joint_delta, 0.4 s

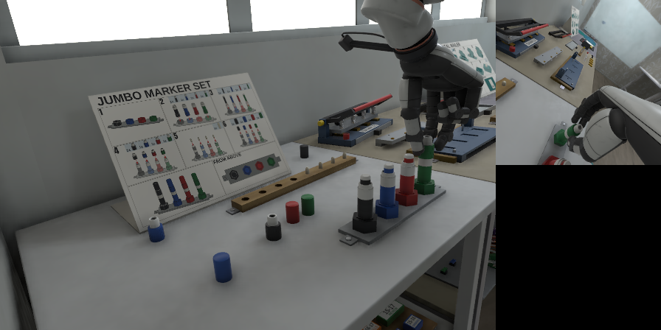R joints -14 -2 111 -66 96 77, 503 -22 963, -3 0 -100, 12 -99 -1, 29, tips 21 42 176, 33 91 178, 9 92 177, -14 57 94, -30 55 85. Torso joints 376. Base. Camera 60 553 1167, 87 -37 -32, -42 -90 -10

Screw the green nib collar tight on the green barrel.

R559346645640145225501t500500500i500500500m500500500r500500500l500500500 B500500500
